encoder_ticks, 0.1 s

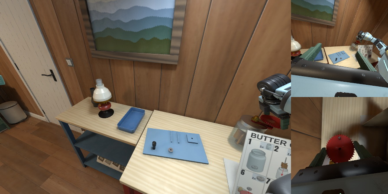R joints 99 85 -83 79 -121 102 104, 341 -739 1088, -19 -47 -86, -92 40 -2, 87. L joints 59 59 0 130 -72 60 2, 367 201 1364, 45 -88 -14, -89 -46 2, 110. Torso joints 501. Base. Camera 123 -24 1450, 83 -23 -51, -27 -96 0
3180,3014,1101,2949,674,3207,3226,87,2716,2714,2044,3532,1226,2731,2071,110,501,0,0,2048

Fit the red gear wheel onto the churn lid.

3176,3018,1099,2957,676,3205,3232,77,2714,2714,2045,3532,1226,2731,2070,110,501,0,0,2048
